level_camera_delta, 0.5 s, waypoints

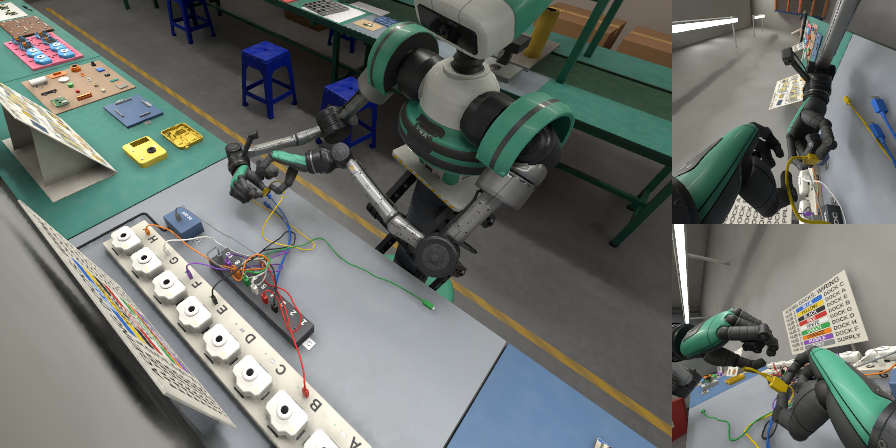R -154 697 713, 77 28 -58, -39 -51 -77, 4, tips 18 33 107, 18 59 108, 7 45 63, -11 42 56, -22 42 51. L -152 647 705, -64 63 -44, 75 37 -55, 10, tips 17 -29 106, 18 -65 107, 6 -43 74, -10 -40 66, -22 -39 60. Base. Camera 796, 4 74 67, 100 -6 0

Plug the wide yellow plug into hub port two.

R500500500500500500496t502519489i504482488m500500500r500500500l501500500 L497516507504501501501t500500500i500500500m500500500l500500500 B500500500
